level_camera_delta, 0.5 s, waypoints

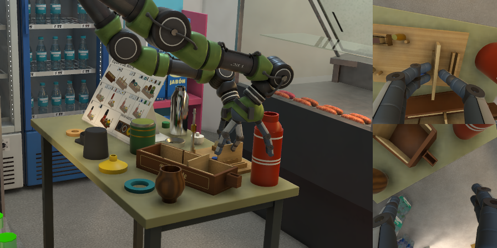R 187 506 1514, 0 100 0, 99 0 13, 126, tips 0 -75 146, 12 74 147, -12 74 147. L 175 589 1804, 1 100 0, 57 -1 -82, 13, tips 0 15 146, 12 -15 147, -12 -15 147. Base. Camera 666, 1 28 96, 100 -5 0

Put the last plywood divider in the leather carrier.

R500500500500500500500 L500502499500500500487t500492500i500509500m500509500 B500500500
